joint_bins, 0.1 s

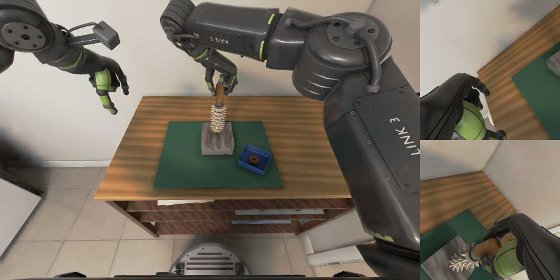R joints 112 -4 -103 57 -94 113 -57, 553 -30 1073, 0 0 -100, 33 -95 0, 22, tips 15 29 124, 24 67 125, 6 66 125, -10 43 56, -22 42 51. L joints 105 60 -74 117 79 -93 56, 455 241 1108, -1 1 -100, -100 0 1, 47, tips 15 -4 123, 15 -89 124, 6 -44 74, -10 -41 66, -22 -39 60. Torso joints 382. Base. Head 0 49. Camera 101 3 1348, 66 0 -75, 0 -100 0

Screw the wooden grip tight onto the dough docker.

128 128 128 128 128 128 128 73 128 126 128 127 130 128 128 130 128 128 128 128 128 128 128 128 128 128 128 128 128 128 124 128 128 128 128 128 128 128 128 128 128 128 128 128 128 128 128 128 128 128 128 128
